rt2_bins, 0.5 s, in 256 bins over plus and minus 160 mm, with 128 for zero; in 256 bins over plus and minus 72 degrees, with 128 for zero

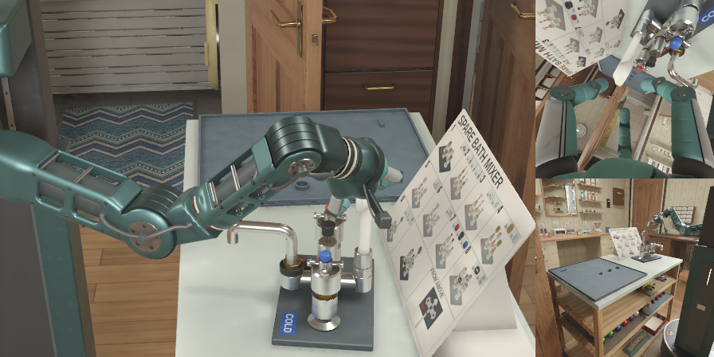R 128 613 287, -73 18 -65, -19 -98 -5, 55, tips 0 -37 152, 31 18 153, -31 18 152. Base. Camera 1314 412 956, -87 5 -48, 6 100 -1

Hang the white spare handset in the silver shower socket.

0 136 126 136 128 128 128 158 128 128 128 128 128 128 128 128 128 128 128 128
